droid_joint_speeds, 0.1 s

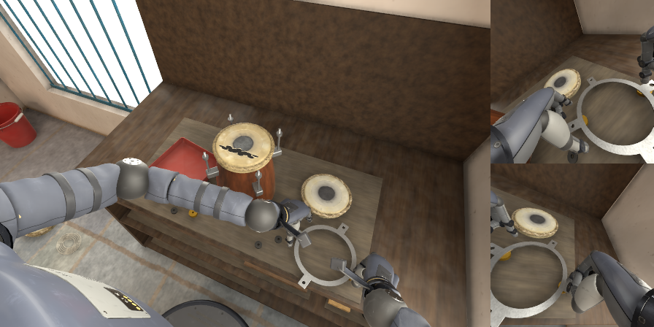R joints 47 80 -93 117 8 -38 105, 422 -361 61, 7 19 -98, 96 -29 1, 0, tips 23 46 83, 17 52 126, 6 43 77, -10 40 68, -23 38 61. L joints 52 -2 -90 79 18 -61 80, 474 -194 59, -4 -21 -98, -96 29 -2, 56, tips 15 3 125, 15 -93 127, 6 -43 74, -10 -40 66, -21 -39 60. Torso joints 750. Base. Camera 143 -209 789, 53 29 -80, 43 -90 -4

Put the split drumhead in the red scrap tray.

[0.05, 0.05, 0.06, 0.16, -0.05, -0.10, -0.01, 1.00, -0.014, -0.015, -0.005, 0.000, 0.000, 0.000, 0.000, 0.000, 0.000, 0.000, 0.000, 0.000, 0.000, 0.000, 0.000, 0.15, 0.06, 0.00, 0.18, 0.19, -0.05, -0.11, 0.40, 0.000, 0.000, 0.000, 0.001, -0.030, 0.005, 0.000, 0.000, 0.000, 0.000, 0.000, 0.000, 0.000, 0.000, 0.000, 0.009, 0.000, 0.000, 0.00]
